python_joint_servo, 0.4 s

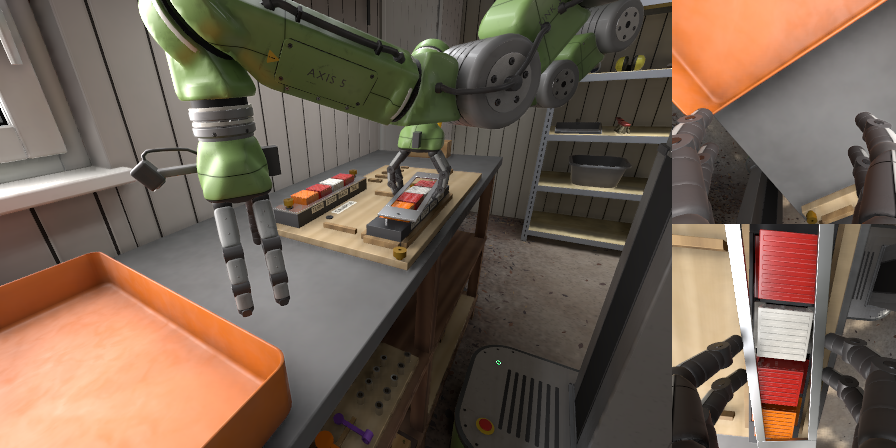R joints -51 -1 40 66 130 132 -5, 370 142 932, 4 0 -100, -99 -11 -4, 72, tips 19 -44 147, 18 44 147, -18 44 147, -18 -44 147. L joints 50 36 -4 78 124 143 -140, 413 597 967, 0 0 -100, 83 -56 0, 126, tips 18 74 147, 18 -74 147, -18 -74 147, -18 74 147. Torso joints 822. Base. Camera 144 801 1152, 52 -75 -40, -83 -55 -6
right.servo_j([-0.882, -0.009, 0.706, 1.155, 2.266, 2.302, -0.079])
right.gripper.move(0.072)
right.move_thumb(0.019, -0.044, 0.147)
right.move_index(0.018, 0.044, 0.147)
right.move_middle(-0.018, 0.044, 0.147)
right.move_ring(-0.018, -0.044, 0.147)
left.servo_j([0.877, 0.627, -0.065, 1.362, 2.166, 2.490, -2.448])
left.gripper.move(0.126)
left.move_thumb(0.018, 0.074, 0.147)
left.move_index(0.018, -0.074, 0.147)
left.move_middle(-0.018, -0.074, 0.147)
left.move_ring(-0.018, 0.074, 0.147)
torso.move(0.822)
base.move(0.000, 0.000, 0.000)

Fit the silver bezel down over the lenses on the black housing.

right.gripper.move(0.055)
right.move_thumb(0.019, -0.035, 0.146)
right.move_index(0.018, 0.026, 0.145)
right.move_middle(-0.018, 0.026, 0.145)
right.move_ring(-0.018, -0.025, 0.144)
